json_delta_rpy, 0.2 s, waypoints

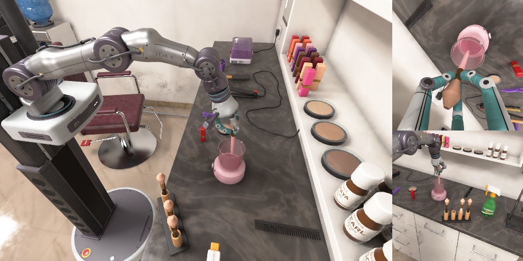R 651 39 218, 35 2 -93, -52 83 -18, 11, tips 0 -11 122, 10 6 122, -11 6 122. Camera 637 -450 654, -15 72 -67, 98 18 -3

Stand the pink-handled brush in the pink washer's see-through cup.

{"arm": {"position": {"x": 0.5, "y": 0.1, "z": -28.9}, "rotation": {"roll": -0.1, "pitch": 0.6, "yaw": 0.5}, "grip": 0.00, "thumb": {"thumb_x": 0.0, "thumb_y": 8.9, "thumb_z": -4.1}, "index": {"index_x": -10.0, "index_y": -6.0, "index_z": -6.0}, "middle": {"middle_x": 10.1, "middle_y": -8.0, "middle_z": -6.0}}}
